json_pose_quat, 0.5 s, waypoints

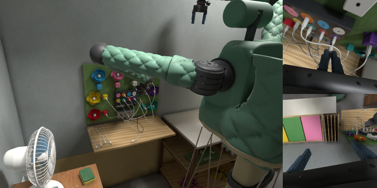R 659 -338 883, 0 0 -100, 0 100 0, 110. L 791 108 290, 54 1 -84, 0 -100 -1, 10. Base. Camera -402 910 906, 76 -53 -38, -56 -83 5
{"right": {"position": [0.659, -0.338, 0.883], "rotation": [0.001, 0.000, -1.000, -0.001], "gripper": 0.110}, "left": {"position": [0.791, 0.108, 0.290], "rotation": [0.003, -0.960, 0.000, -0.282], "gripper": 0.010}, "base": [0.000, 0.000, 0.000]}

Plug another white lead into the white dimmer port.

{"right": {"position": [0.660, -0.338, 0.883], "rotation": [0.001, 0.000, -1.000, 0.000]}, "left": {"position": [0.816, 0.101, 0.290], "rotation": [-0.024, -0.942, 0.080, -0.325], "gripper": 0.000}, "base": [0.000, 0.000, -0.001]}
